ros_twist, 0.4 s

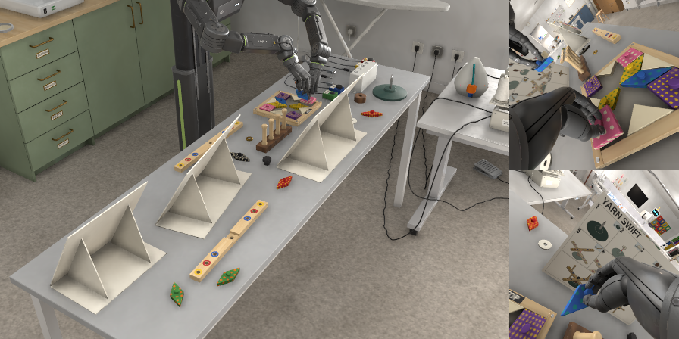R 580 -153 175, 0 0 -100, 99 -12 0, 8, tips 13 28 105, 20 48 106, 5 49 105, -8 34 51, -18 33 47. L 522 22 59, 0 0 -100, -12 99 0, 8, tips 12 -28 105, 20 -49 105, 5 -49 106, -8 -34 51, -18 -34 46. Base. Camera 1570 -2063 1249, -45 69 -56, 84 54 -1

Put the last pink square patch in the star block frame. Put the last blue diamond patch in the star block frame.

right_twist: {linear: {x: 0.000, y: 0.000, z: 0.000}, angular: {x: 0.00, y: 0.00, z: 0.00}}
right_gripper: {position: 0.000}
right_thumb: {thumb_x: 0.000, thumb_y: 0.000, thumb_z: 0.000}
right_index: {index_x: 0.000, index_y: 0.000, index_z: 0.000}
right_middle: {middle_x: 0.000, middle_y: 0.000, middle_z: 0.000}
right_ring: {ring_x: 0.000, ring_y: 0.000, ring_z: 0.000}
right_little: {little_x: 0.000, little_y: 0.000, little_z: 0.000}
left_twist: {linear: {x: 0.002, y: 0.002, z: -0.015}, angular: {x: 0.00, y: 0.00, z: 0.00}}
left_gripper: {position: 0.000}
left_thumb: {thumb_x: 0.000, thumb_y: 0.000, thumb_z: 0.000}
left_index: {index_x: 0.000, index_y: 0.000, index_z: 0.000}
left_middle: {middle_x: 0.000, middle_y: 0.000, middle_z: 0.000}
left_ring: {ring_x: 0.000, ring_y: 0.000, ring_z: 0.000}
left_little: {little_x: 0.000, little_y: 0.000, little_z: 0.000}
cmd_vel: {linear: {x: 0.000, y: 0.000}, angular: {z: 0.000}}
